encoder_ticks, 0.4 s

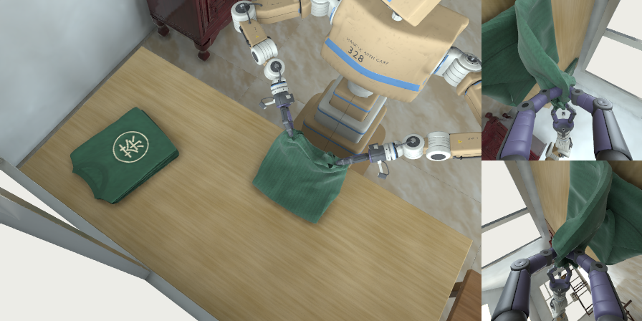R joints 78 51 -74 117 -30 -15 -65, 507 -97 955, 58 72 -39, -56 0 -83, 1, tips 0 -11 144, 0 7 144. L joints 104 52 -110 118 -10 -14 -58, 507 102 955, 58 -71 -39, 56 1 83, 1, tips 0 11 145, 0 -7 144. Torso joints 383. Base. Camera 1112 95 2117, -33 -22 -92, -57 82 1
2937,2634,1211,3380,1708,1878,1306,1,0,-11,144,0,7,144,3227,2637,802,3395,1931,1891,1388,1,0,11,145,0,-7,144,383,0,0,2048

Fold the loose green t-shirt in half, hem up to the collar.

3084,2522,1206,3193,1563,1966,1410,0,0,9,133,0,-20,128,3327,2532,822,3223,1806,2014,1535,0,0,-10,133,0,22,127,384,0,0,2048
